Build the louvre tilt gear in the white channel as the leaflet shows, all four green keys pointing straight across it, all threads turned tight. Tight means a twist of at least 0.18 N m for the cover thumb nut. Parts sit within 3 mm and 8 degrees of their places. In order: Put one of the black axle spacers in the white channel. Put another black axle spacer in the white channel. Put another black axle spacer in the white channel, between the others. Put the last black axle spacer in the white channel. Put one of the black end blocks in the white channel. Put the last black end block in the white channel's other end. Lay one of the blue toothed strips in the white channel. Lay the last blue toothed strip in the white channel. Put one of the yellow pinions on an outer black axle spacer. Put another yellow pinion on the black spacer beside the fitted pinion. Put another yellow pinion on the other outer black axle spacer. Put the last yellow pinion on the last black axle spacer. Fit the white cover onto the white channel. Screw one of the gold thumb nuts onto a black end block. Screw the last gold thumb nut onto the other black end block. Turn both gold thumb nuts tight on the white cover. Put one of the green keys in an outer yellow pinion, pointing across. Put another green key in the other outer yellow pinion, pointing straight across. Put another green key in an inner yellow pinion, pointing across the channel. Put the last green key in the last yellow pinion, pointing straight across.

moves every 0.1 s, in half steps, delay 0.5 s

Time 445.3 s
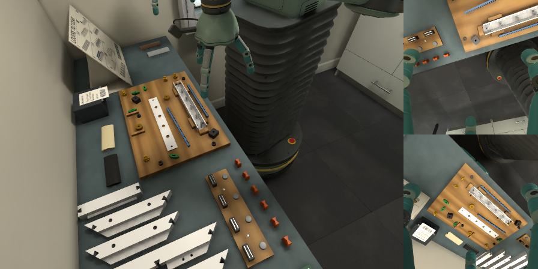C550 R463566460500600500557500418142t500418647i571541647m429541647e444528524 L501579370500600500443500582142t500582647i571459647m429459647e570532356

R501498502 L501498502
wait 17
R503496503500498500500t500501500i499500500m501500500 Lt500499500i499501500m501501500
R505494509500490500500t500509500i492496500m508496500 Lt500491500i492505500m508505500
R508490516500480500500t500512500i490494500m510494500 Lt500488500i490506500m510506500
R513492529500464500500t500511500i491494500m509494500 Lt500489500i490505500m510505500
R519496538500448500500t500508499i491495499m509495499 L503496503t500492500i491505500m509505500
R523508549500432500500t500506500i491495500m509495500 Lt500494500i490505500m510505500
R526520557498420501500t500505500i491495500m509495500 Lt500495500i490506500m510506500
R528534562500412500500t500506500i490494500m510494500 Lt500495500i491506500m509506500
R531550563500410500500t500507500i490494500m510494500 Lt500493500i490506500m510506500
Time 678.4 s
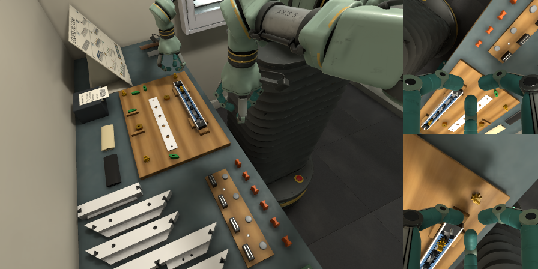C550 R455633460499600500591501542024t500480633i517509633m483510633e465572529 L513599353500600500502500400024t500520632i517490633m483490632e555530297

hold
hold
hold
R504496499
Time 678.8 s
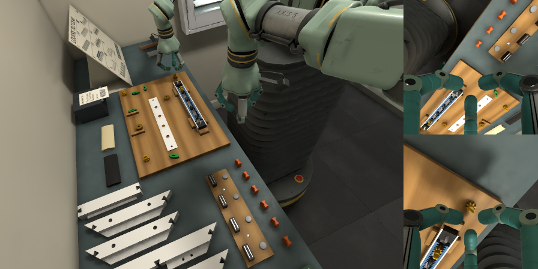C550 R454634463500600500591500541024t500480633i517509633m483510633e466572532 L513599353500600500502500400024t500520632i517490633m483490632e555530297

hold
hold
R502498499
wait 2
R502514499
R504528499
R504542499
R502544499
R502540499
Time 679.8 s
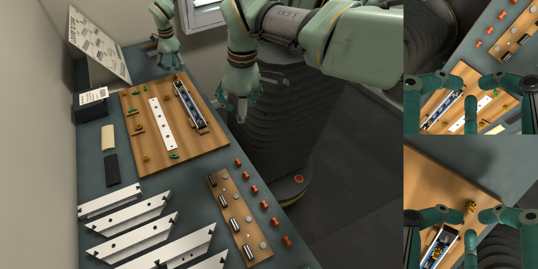C550 R454634463500600500591500541024t500480633i517509633m483510633e466572532 L513599353500600500502500400024t500520632i517490633m483490632e555530297

R502532499
R503522501498500501500
R503512501
hold
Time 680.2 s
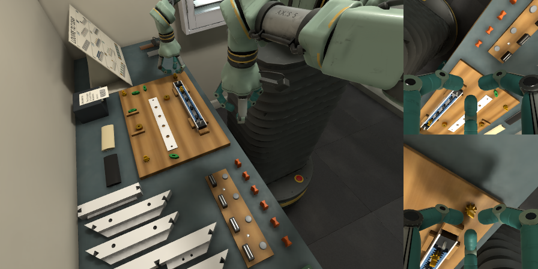C550 R454638462500600500591500541024t500480633i517509633m483510633e466574531 L513599353500600500502500400024t500520632i517490633m483490632e555530297

hold
hold
R502500499t500504500i496498500m504498500
R502502499t500505500i495498500m505497500
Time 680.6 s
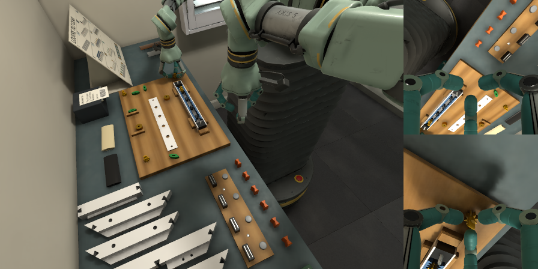C550 R454644462500600500591500541024t500480633i517509633m483510633e467577531 L513599353500600500502500400024t500520632i517490633m483490632e555530297

Rt500505500i495498500
R503500501t500504500i495497500m505497500
Rt500504500i495497500m505497500
Rt500501499i498499498m502499498
Rt500502497i495497495m504498496
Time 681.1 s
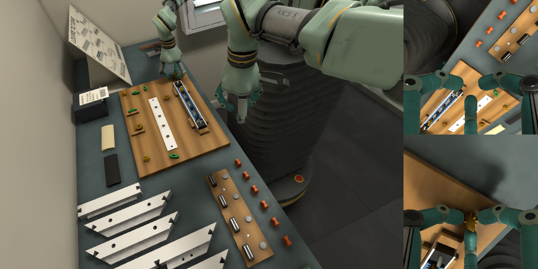C550 R454645462500600500591501541020t500482633i516509633m484509633e467578531 L513599353500600500502500400024t500520632i517490633m483490632e555530297

R500498500
R501486497i496498497
R505470492
R512456474500498500500
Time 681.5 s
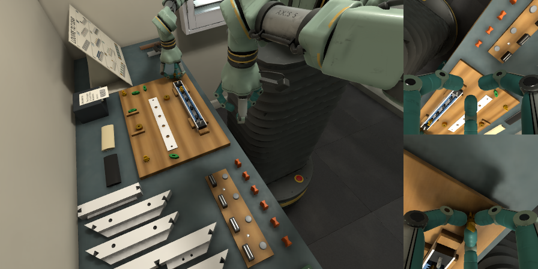C550 R454645462499600500591501541013t500486634i513507634m487507634e468578531 L513599353500600500502500400024t500520632i517490633m483490632e555530297

R520450452500494500500
R530452422500492500500
R538458398502488499500
R544466380502488499500
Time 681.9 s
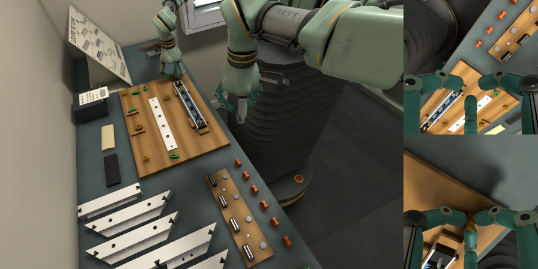C550 R454645462500600500591500541014t500485633i513507633m487507633e467578531 L513599353500600500502500400024t500520632i517490633m483490632e555530297

R548474373500486500500
R547484377500486500500
R545494389500488500500e468512375
R539502406500490500500
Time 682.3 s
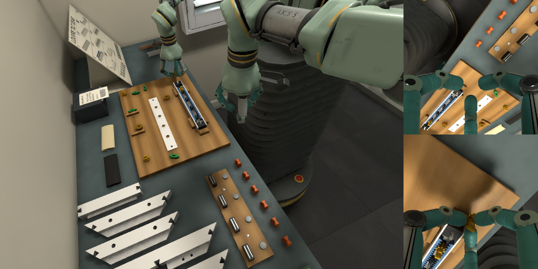C550 R456638456500600499590501543014t500485633i513507633m487507633e463575526 L513599353500600500502500400024t500520632i517490633m483490632e555530297

R530508422498492501500
R524514444498494501500
R516518464
R510514481500498500500
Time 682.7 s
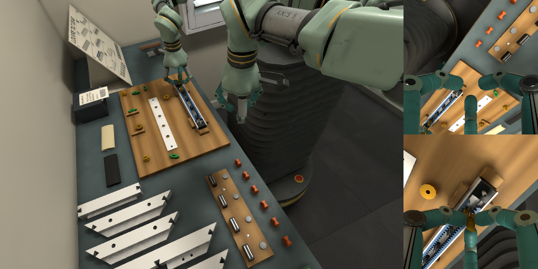C550 R464634435500600500587500550014t500485633i513507633m487507633e454575506 L513599353500600500502500400024t500520632i517490633m483490632e555530297

hold
hold
hold
hold
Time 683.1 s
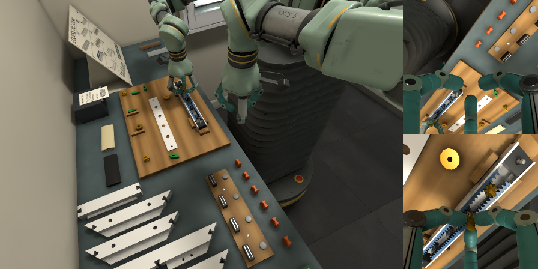C550 R469635423500600500585500553014t500485633i513507633m487507633e452577491 L513599353500600500502500400024t500520632i517490633m483490632e555530297

hold
hold
R501496502i496497497m503497498
R499496503
hold
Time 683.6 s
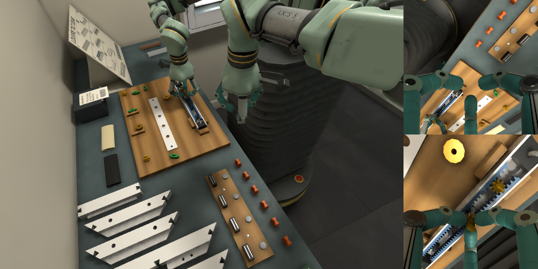C550 R470637421500600500584500554014t500485633i513507633m487507633e452579488 L514599353500600500502500400024t500520632i517490633m483490632e555530297

hold
R501498502
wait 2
R503502503499510498500
R505504502499518498500
R503504503499518498500
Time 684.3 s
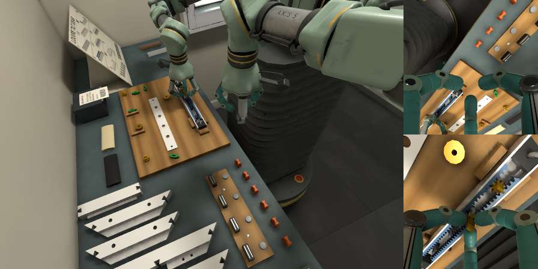C550 R469637421500600500584500554014t500485633i513507633m487507633e452579488 L513599353500600500502500400024t500520632i517490633m483490632e555530297

R503502501
R501504502
R503506501
R503508501
R503510501
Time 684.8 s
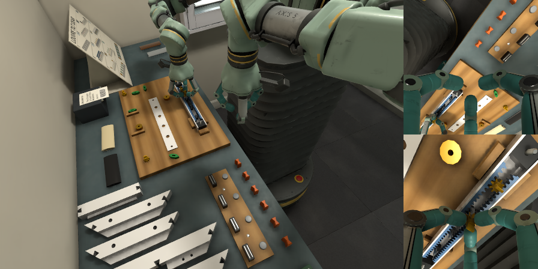C550 R470638421501600500587499549014t500485633i513507633m487507633e452579489 L513599353500600500502500400024t500520632i517490633m483490632e555530297

R501510502
R501512502
hold
hold
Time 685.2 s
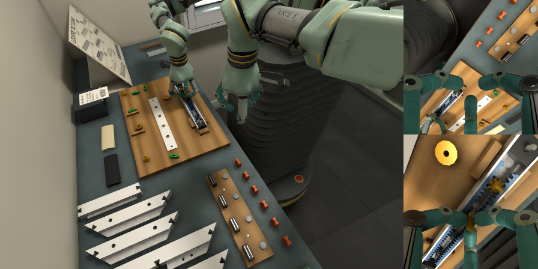C550 R470639421501600500588499547014t500485633i513507633m487507633e452579489 L513599353500600500502500400024t500520632i517490633m483490632e555530297

hold
hold
Rt500501500i498498499m502499499
Rt500501500i499500500m501500500
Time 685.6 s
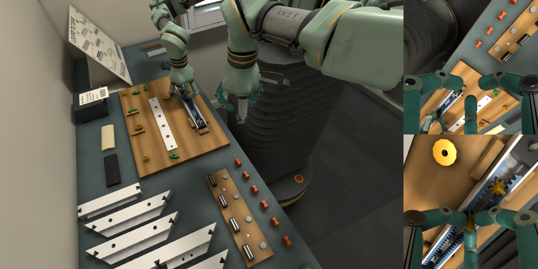C550 R470641421501600500588499547014t500485633i512507633m487507633e452581489 L513599353500600500502500400024t500520632i517490633m483490632e555530297

Rt500498500i501501500m499501500
Rt500497500i503502500m497502500
Rt500496500i504502500m496502500
hold
Rt500497501
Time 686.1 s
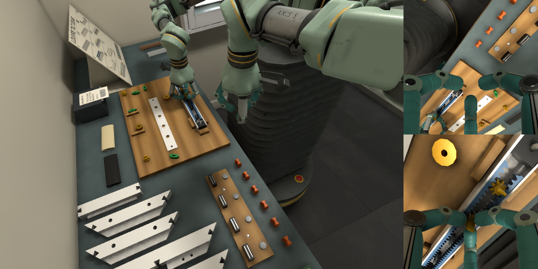C550 R470641421501600500588499547014t500485633i513507633m487507633e453581489 L514599353500600500502500400024t500520632i517490633m483490632e555530297

hold
R503490501 L494496502
R503478501 L481492501
R501458504 L461490500500502500500
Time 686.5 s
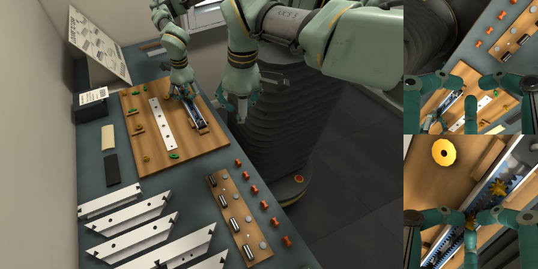C550 R470641421501600500588499547020t500482632i515509633m485508633e453581489 L513599353500600500502500400024t500520632i517490633m483490632e555530297

R500436506498502501500t500501500 L438492500500504500500
R498418522498508501500 L415496500500506500500
R496406544500514500500e490428542 L393500500500506500500
R492406576500524500500 L373508499498508501500
R490412604500532500500 L360516498499508503500
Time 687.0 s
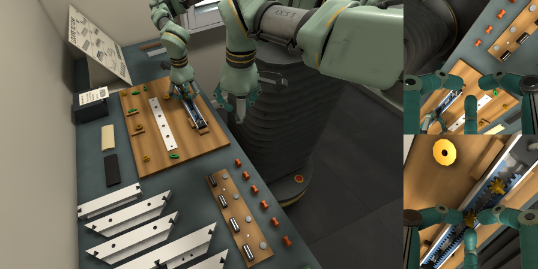C550 R470639421501600500588499547023t500480633i516509633m483509633e452581489 L512599353500600500502500400024t500520632i517490633m483490632e554530298

R487428625500538500500 L352524499499510503500
R487444635502542499500m500501500 L347532498501510502500
R488460633502542499500 L349542497501510502500
R489474622502538499500 L353552496499508503500
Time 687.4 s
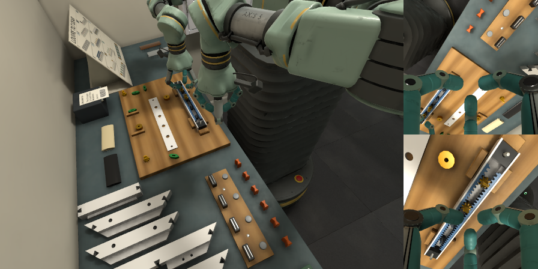C550 R469629423500600499590500544022t500481633i516509633m483509633e450571492 L500598352501600500499500400024t500520632i517490633m483490632e547530301

R491486606502534499500 L360564498499508503500
R492494591501528502500 L371576498499508503500
R495500570501522502500 L390586497
R497506553500516500500 L413592497499504503500
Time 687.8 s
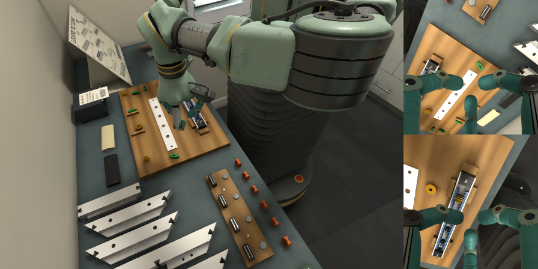C550 R467616444500600499597500523022t500481633i516509633m483509633e454560510 L474602352501600500494500400024t500520632i517490633m483490632e532535308

R498506533502510499500 L438590496499504503500
L460584496
L477570496
L489556498
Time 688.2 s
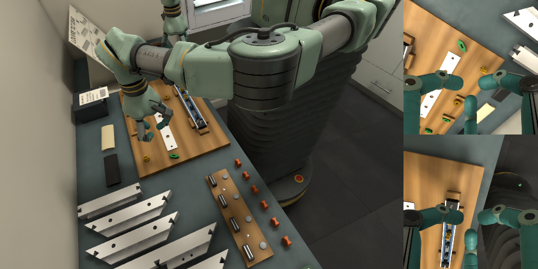C550 R465614461500600499600500505022t500481633i516509633m483510633e463557530 L452613351501600500489500401024t500520632i517490633m483490632e517545319

L497538499
hold
L502506499
hold
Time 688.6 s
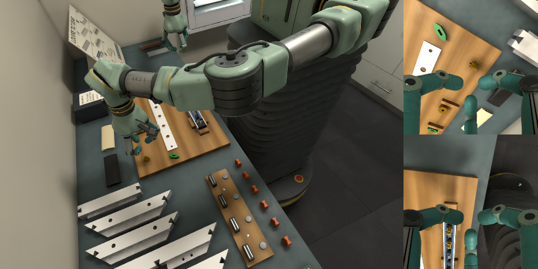C550 R464615466500600500600500499022t500481633i516509633m483510633e468557536 L441627351501600500487500401024t500520632i517490633m483490632e508557329

hold
hold
hold
hold
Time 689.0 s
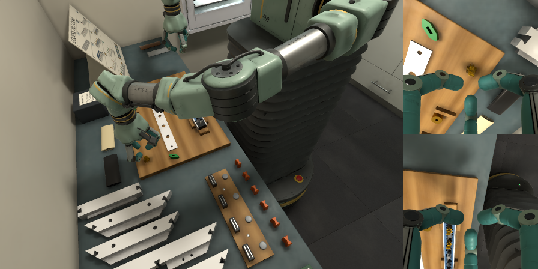C550 R464615467500600500600500499022t500481633i516509633m483510633e468557537 L440633351500600500487500401024t500520632i517490633m483490632e507562331

R505496496
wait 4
L504514499
L505530496
L505544496
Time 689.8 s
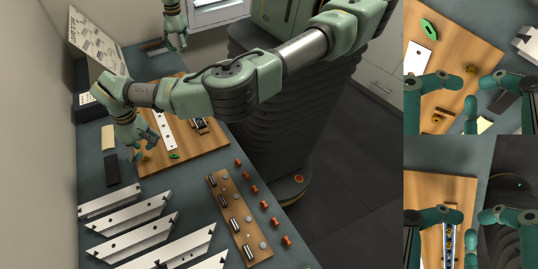C550 R464615466500600500600500499022t500481633i516509633m483510633e467557536 L440634351500600500487500401024t500520632i517490633m483490632e507562331

R502498499 L503546497
L504540499
L504532500
L503520501
L503512501
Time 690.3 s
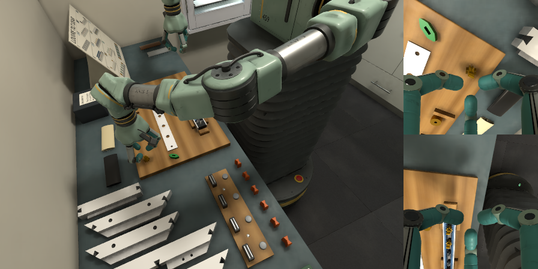C550 R464615466500600500600500499022t500481633i516509633m483510633e467557536 L440636351500600500487500401024t500520632i517490633m483490632e507564332

hold
hold
hold
hold
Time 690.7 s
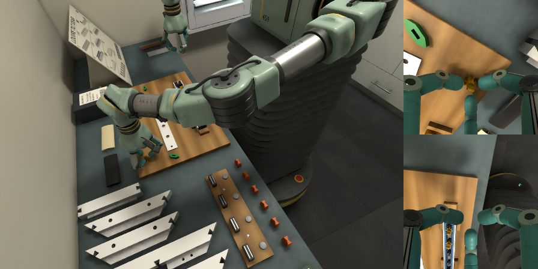C550 R464615466500600500600500499022t500481633i516509633m483510633e467557536 L440642350500600500487500401024t500520632i517490633m483490632e507568333

L504500499t500495500i496503500m504502500
hold
Li496503500
Lt500496500i495502500m504502500
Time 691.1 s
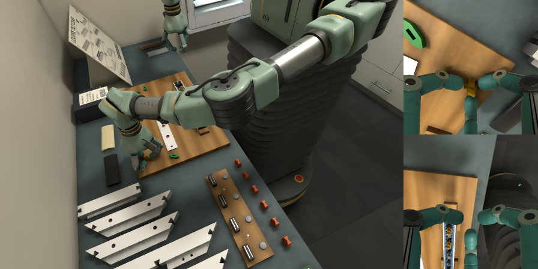C550 R464615466500600500600500499022t500481633i516509633m483510633e467557536 L440645350500600500487500401024t500520632i517490633m483490632e507570333

Lt500496500i495502500m504502500
Lt500501500i499500500m500501500
Lt500499498i497502497m503502497
Li497502496m504503496
L505486502t500496498i496503497m505502497
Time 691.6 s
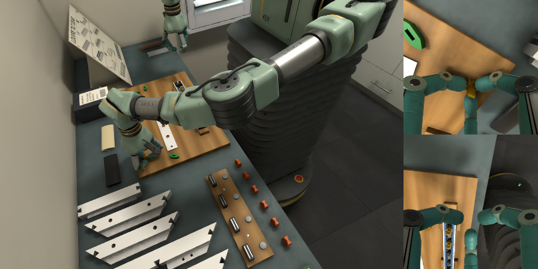C550 R464615466500600500600500499022t500481633i516509633m483510633e467557536 L440645350500600500487500401015t500515632i513493633m486492632e507570333

L512472508i496502498
L526462524
L544460543t500497498e512466474
L565464565m505503497e513464472
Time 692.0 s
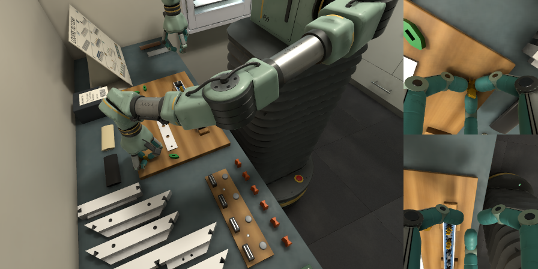C550 R464615466500600500600500499022t500481633i516509633m483510633e467557536 L440645350500600500487500401014t500515633i512493633m486493633e507570333

L581468583e513462473
L595474599
L603478608
L608484611
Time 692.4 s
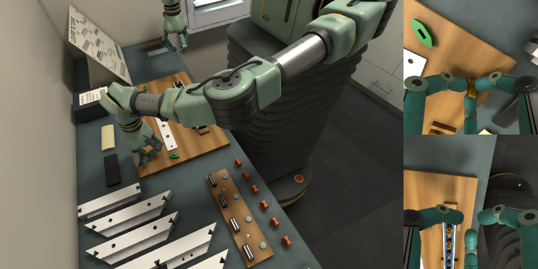C550 R464615466500600500600500499022t500481633i516509633m483510633e467557536 L442641352500600500487500401014t500515633i512493633m487492633e508568332

L605490608
L598494600
L587498589
L573500575502502499500
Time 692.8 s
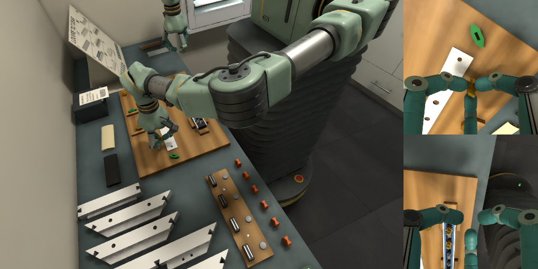C550 R464615466500600500600500499022t500481633i516509633m483510633e467557536 L454637366499600499487499401014t500515633i512493633m487492633e510562327

L562502562
L548506546
L536508533
L522506519
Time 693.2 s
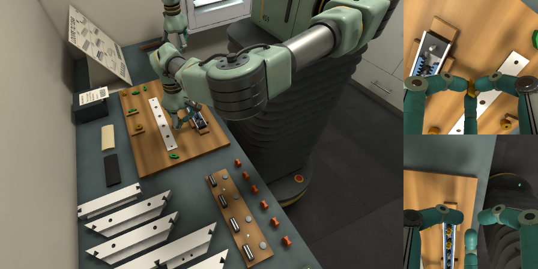C550 R464615466500600500600500499022t500481633i516509633m483510633e467557536 L470635383499600499487499401014t500515633i512493633m487492633e509557327

hold
hold
hold
hold
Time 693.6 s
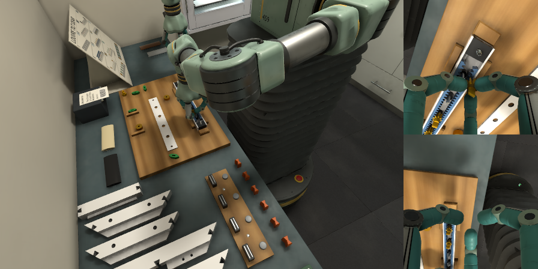C550 R464615466500600500600500499022t500481633i516509633m483510633e467557536 L479636393499600500486500401014t500515633i512493633m487492633e507557331

L500498500499488496500
L500500500499478492500
L500504500497478493500i496503497m504504497
L502508499
L502512499499494498500
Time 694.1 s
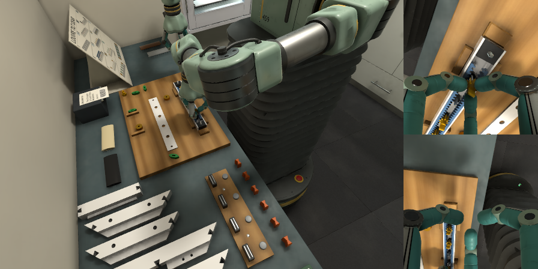C550 R464615466500600500600500499022t500481633i516509633m483510633e467557536 L481637395500600500486500401014t500515633i512493633m487492633e506557332

L502512499
L502512499
L502512499
hold
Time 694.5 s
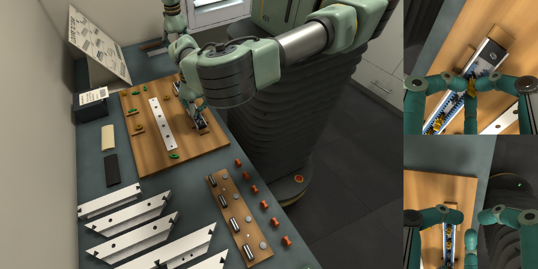C550 R464615466500600500600500499022t500481633i516509633m483510633e467557536 L480638395503600499495499400014t500515633i512493633m487492632e505557334

L502504499
hold
hold
hold
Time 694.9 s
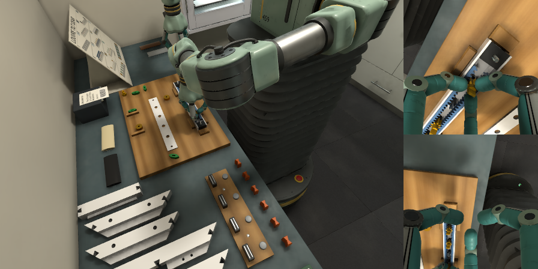C550 R464615466500600500600500499022t500481633i516509633m483510633e467557536 L480640395504600499497499400014t500515633i512494633m487493632e505558334

hold
hold
L501500497
hold
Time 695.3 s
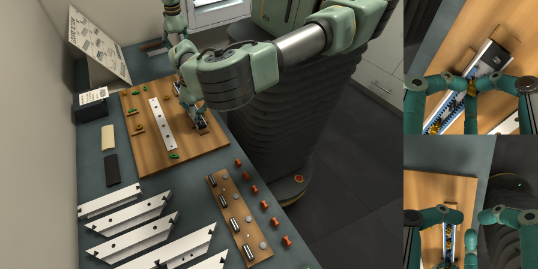C550 R464615466500600500600500499022t500481633i516509633m483510633e467557536 L480641395504600499497499400014t500515633i512494633m487493632e505559334

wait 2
Rt500499500i501501500m499500500 Lt500498499i498501499m502502499
Lt500501500i499500500m501500500
Lt500502500i501499500m499499500
Lt500503500i503498500m497498500
Lt500504500i504498500m496498500
Lt500503500
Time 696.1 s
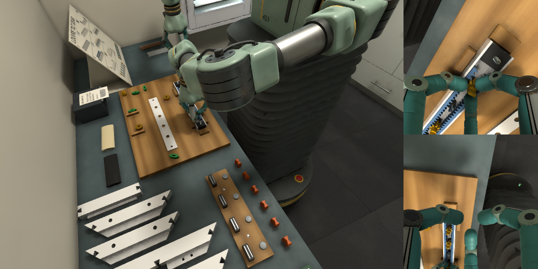C550 R464615466500600500600500499022t500481633i516509633m483510633e467557536 L480641395504600499497499400014t500515633i512494633m487493632e505559334

hold
Li502499501m497499501
R497494497500502500500 L502490499i502499501m496499501
R484492491500506500500 L502474499
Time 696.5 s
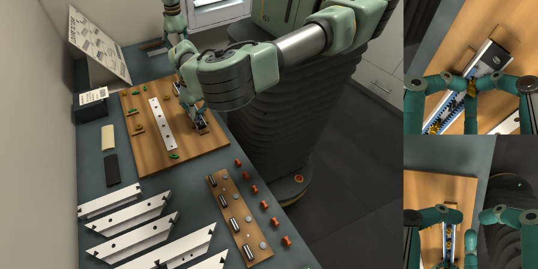C550 R464615466500600500600500499024t500480633i517510633m483510633e467557536 L480641395504600499497499400016t500517633i513493632m486492632e505559334

R465488481500510500500 L503450497
R444490472500514500500 L510426492m501500500
R424492463500518500500 L523406476501498502500
R403496453501522502500 L542396452
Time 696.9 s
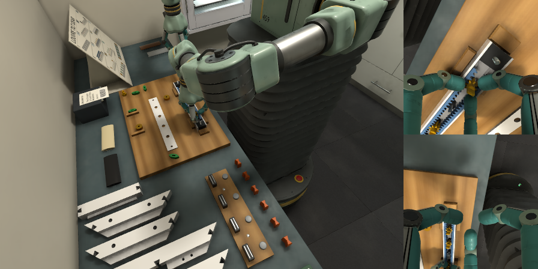C550 R464615466500600500600500499024t500480633i517510633m483510633e467557536 L480641394504600499497499400020t500519633i515492632m485491632e505559334

R385502445501528502500 L564398426501496502500t500499500i500499500
R370506440501532502500 L583412404501496502500
R363514437499534503500 L592434394501496502500
R359520434499534503500 L592454394501496502500e609476399
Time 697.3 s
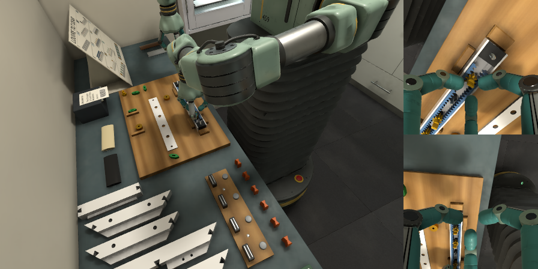C550 R459614464500600500600500494024t500480633i517510633m483510633e466557534 L480635394504600499497499400024t500520633i517491633m482490633e505554333

R360526436499532503500 L583472404501496502500
R363534439501532502500 L572486419499496503500
R376542444501530502500 L557498436
R392548451499526503500 L544506453
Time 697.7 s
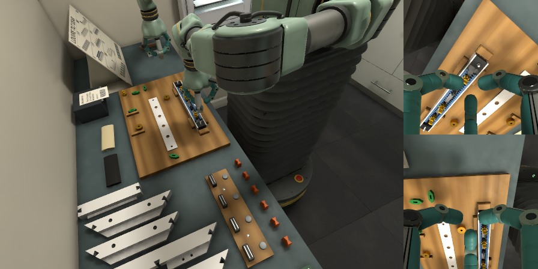C550 R444614457500600500598500483024t500480633i517510633m483510633e459557524 L487621387502600500498500400023t500519633i517491633m483490632e514541323

R412552461499522503500 L529506470500498500500
R433556470499516503500 L517504483
R456552480501512502500
R475546490
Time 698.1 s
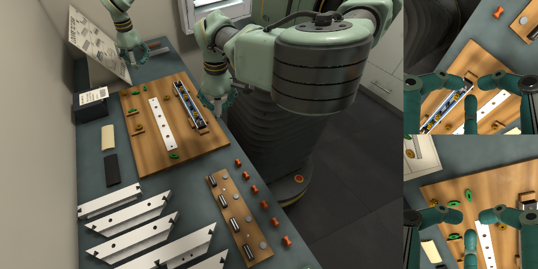C550 R419619446501600500593499463024t500480633i517510633m483510633e453560508 L502614369500600500501500400023t500519633i517490633m483490632e531538308

R488532496
R497518499
hold
hold
